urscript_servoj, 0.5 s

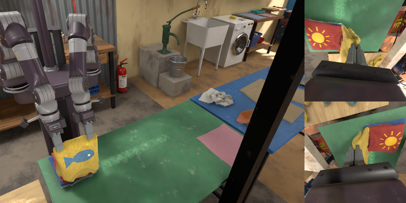R joints -8 38 -4 110 -5 22 -78, 516 -136 1065, 25 0 -97, -97 0 -25, 7. L joints -26 38 7 92 -13 30 -53, 518 -9 1067, 26 0 -97, 97 0 26, 6. Torso joints 820. Base. Camera 1217 -234 1709, -66 52 -55, 59 81 6
servoj([-0.1328, 0.6584, -0.0668, 1.9194, -0.0850, 0.3837, -1.3665]) # right
rq_move(237) # right
servoj([-0.4600, 0.6597, 0.1166, 1.6103, -0.2253, 0.5276, -0.9270]) # left
rq_move(239) # left
set_torso([0.820])
set_base([0.000, 0.000, 0.0000])

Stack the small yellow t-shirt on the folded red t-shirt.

servoj([-0.1412, 0.6337, -0.0007, 2.0240, -0.1528, 0.2132, -1.2860]) # right
rq_move(255) # right
servoj([-0.4908, 0.6152, 0.1954, 1.7109, -0.3417, 0.3814, -0.7746]) # left
rq_move(255) # left
